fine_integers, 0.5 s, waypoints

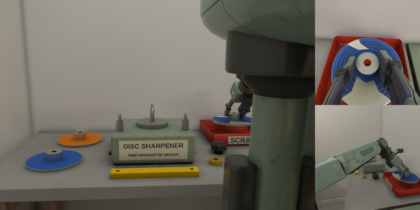R 875 -55 99, 71 6 -70, 9 -100 1, 44. Camera -129 240 304, 98 -1 -18, -1 -100 0
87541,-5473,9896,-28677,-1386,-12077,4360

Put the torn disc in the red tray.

87490,-5266,8864,-28686,-1400,-12013,3074
